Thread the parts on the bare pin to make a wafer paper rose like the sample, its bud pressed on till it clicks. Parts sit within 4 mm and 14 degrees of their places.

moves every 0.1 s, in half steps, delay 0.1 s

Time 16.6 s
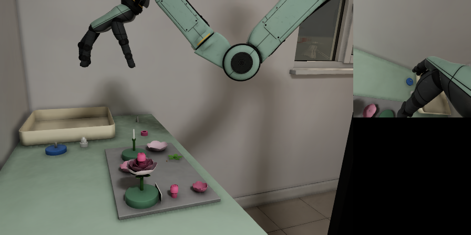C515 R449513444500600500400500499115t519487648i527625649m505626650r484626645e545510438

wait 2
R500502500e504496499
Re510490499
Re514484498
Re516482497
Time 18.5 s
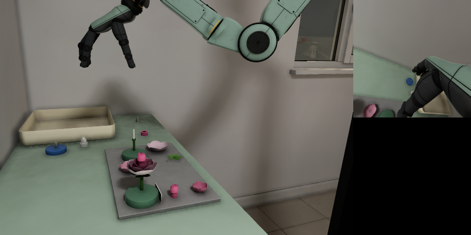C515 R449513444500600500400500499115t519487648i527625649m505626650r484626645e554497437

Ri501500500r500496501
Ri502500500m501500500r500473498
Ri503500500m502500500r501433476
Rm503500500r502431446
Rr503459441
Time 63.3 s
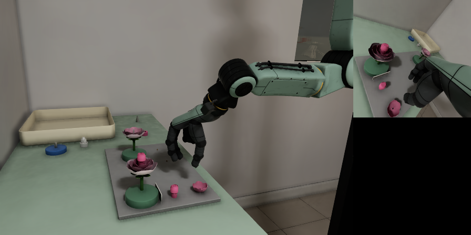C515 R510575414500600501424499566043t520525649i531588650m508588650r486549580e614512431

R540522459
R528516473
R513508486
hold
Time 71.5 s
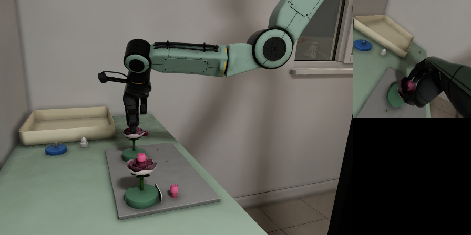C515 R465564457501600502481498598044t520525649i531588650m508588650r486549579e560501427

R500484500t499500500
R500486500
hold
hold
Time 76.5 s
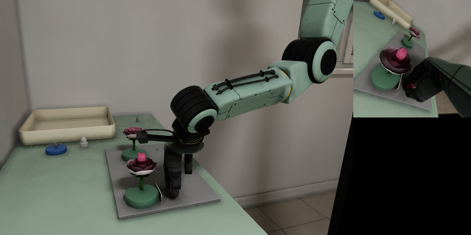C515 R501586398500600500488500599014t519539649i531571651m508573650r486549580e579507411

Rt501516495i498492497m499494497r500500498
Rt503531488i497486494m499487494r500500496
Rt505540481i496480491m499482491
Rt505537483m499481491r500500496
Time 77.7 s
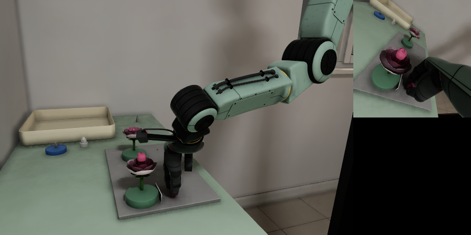C515 R500585398500600500488500599008t519543648i531568650m509572650r486550570e580507411

R493462512500496500500
R482456532500490500500r500501499
R469456557500486500500
R455458576500482500500
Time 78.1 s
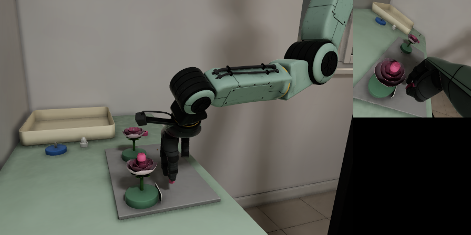C515 R496576405500600499482500598008t519543648i532568650m509572650r486551568e582509415

R451462583502478499500
R451464583502474499500
R451464583502472501500
R450464585502472501500
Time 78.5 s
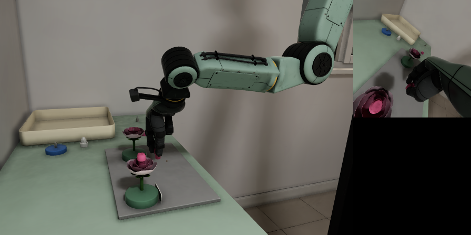C515 R487568421501600500466501594008t519543648i532568650m509572650r486552568e582509419

R450464585501474502500
R449466584501474502500
R449466584502476501500
R451468581502480501500
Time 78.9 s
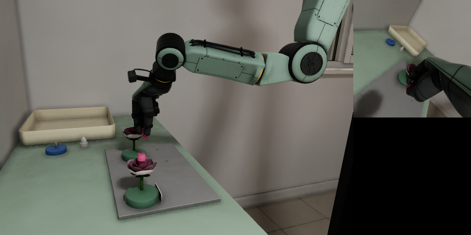C515 R476561439501600500448501585008t519543648i532568650m509572650r486552568e581509424

R453472576501482502500
R462484563501488502500
R473500543
R486508523500498500500
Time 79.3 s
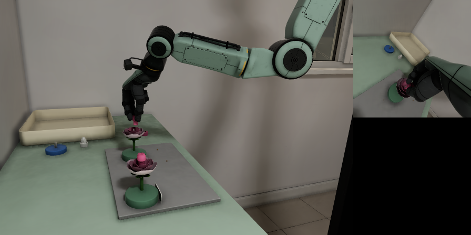C515 R467556455501600500439500579008t519543648i532568650m509572650r486552568e574507429

R494504508
hold
R500500500502500501500
hold
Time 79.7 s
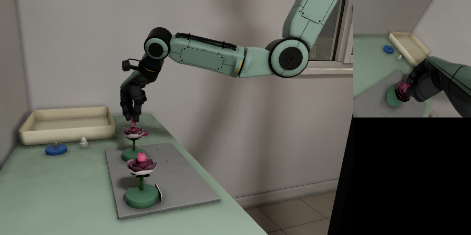C515 R465557457501600500438500579008t519543648i532568650m509572650r486552568e572506430

hold
Rt506535484
hold
hold
R499504498
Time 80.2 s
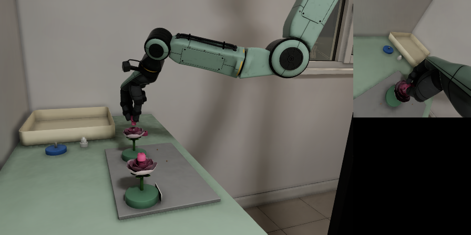C515 R465557457501600501438500579008t520543648i532568650m509572650r486552568e573506430

R499510498
R500512500
R500512500
R500510500
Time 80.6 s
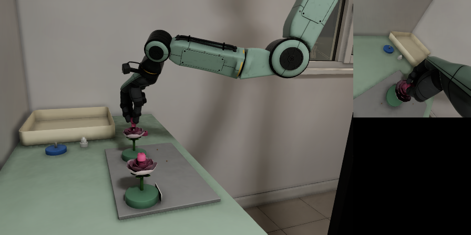C515 R465559457501600501438500579008t520543648i532568650m509572650r486552568e573506430

R500510500
R500514500
R500514500
R500510500
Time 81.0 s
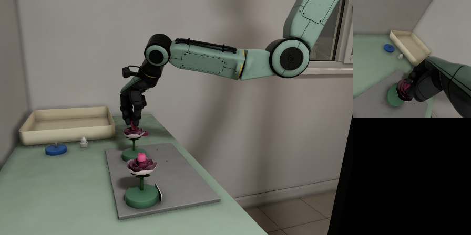C515 R465561457501600501438500579008t520543648i532568650m509572650r486552568e573506430

hold
R501502498
hold
hold
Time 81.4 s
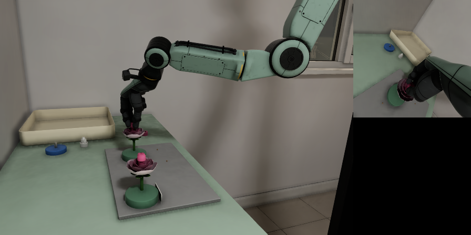C515 R465563457501600501438500579008t520543648i532568650m509572650r486552568e573507430

R500504500
R500508500
R500510500
R502514499
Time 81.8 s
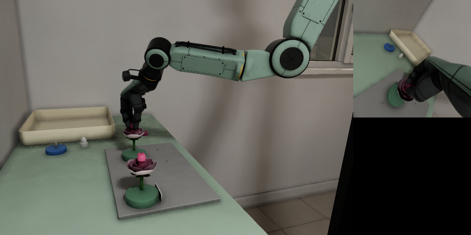C515 R465563457501600501438499579008t520543648i532568650m509572649r486552568e573506430

R502518499
R500520500
R502522499
hold
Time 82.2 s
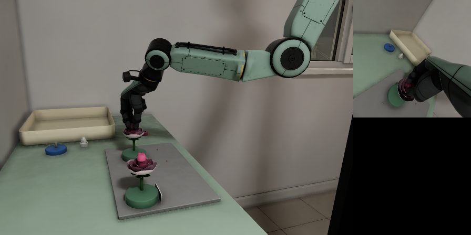C515 R465564457500600501438499579008t520543648i532568650m509572649r486552568e573506430

Rt505536482m498482491
hold
hold
R502520499
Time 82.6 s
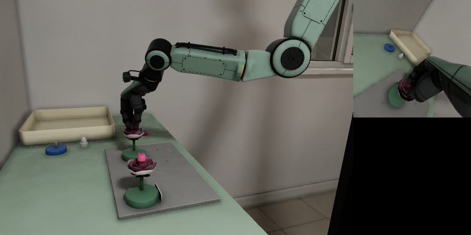C515 R465564457500600501438499579007t519543648i531568650m507572649r486552568e573506430

hold
hold
R502514501
R502510501
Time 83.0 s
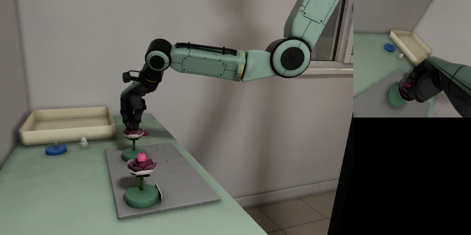C515 R465564456500600502438499579007t519544647i531568650m506572649r486552568e573506430

R502504501
R502500501
R500496500500500500500
R500494500
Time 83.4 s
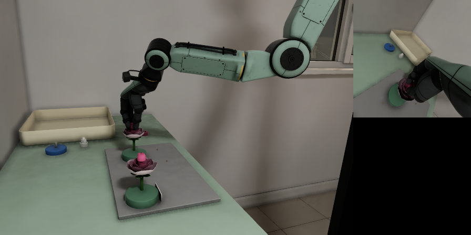C515 R465564456501600501438499578007t519544647i532568650m506572649r486552568e573507430

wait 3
R501498502t502519493i498491496m501491496
Rt500501500i500499500m500499500
R502500499t500499500i500501500m500501500
hold
Rt500500499i499501499m500500499
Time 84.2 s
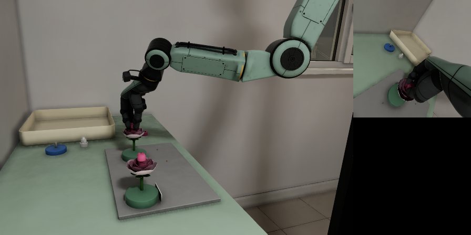C515 R465563456500600501438499579011t519541648i532569650m506574650r486552568e573507430

R500500500m500501500
Rt500496500i500505500m500505500r500500501
R500496500t501491500i500512500m501510500r500498505
R502484499t501490501i500514500m501510500r500497508
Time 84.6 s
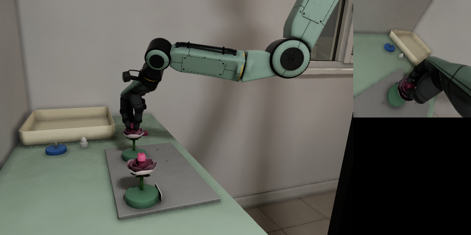C515 R465563456500600501438499579015t519540647i532572649m506576649r486552568e573507430

R502468501t501494501i499507500m501505500r500497508
R502450501m501500501r500499506
R510436505i499498500m501498500r500500504
R535440521m501498500
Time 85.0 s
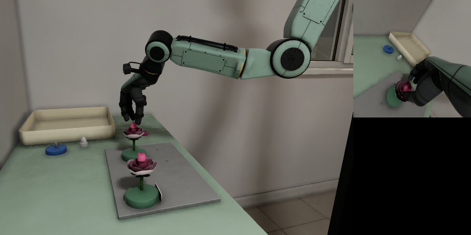C515 R465557457500600501438499579034t520531648i531583649m507584650r486548577e573507430

R563452538498500501500
R573468543m500499500
R570480540
R553488530
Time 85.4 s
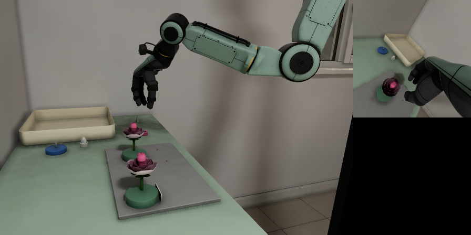C515 R479545464499600500438499578032t520531649i530582649m508582649r486548579e585510431

R533492522499500498500
R515498510
R505500503
hold
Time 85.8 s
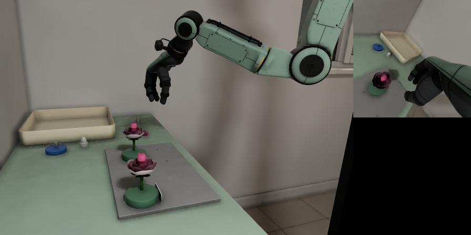C515 R485544468500600500438500578032t520531649i530582649m508582649r486548579e589511432

R500500500
hold
hold
hold
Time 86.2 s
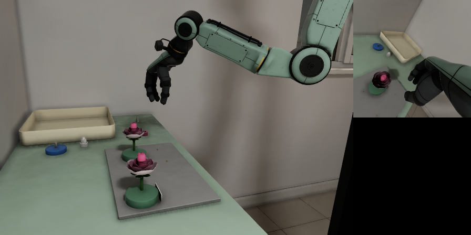C515 R485544468500600500438500578032t520531649i530582649m508582649r486548579e588511432

hold
hold
hold
hold
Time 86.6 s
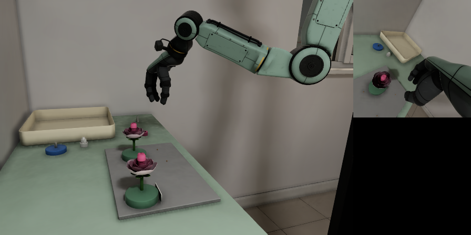C515 R485544468500600500438500578032t520531649i530582649m508582649r486548579e588511432

done
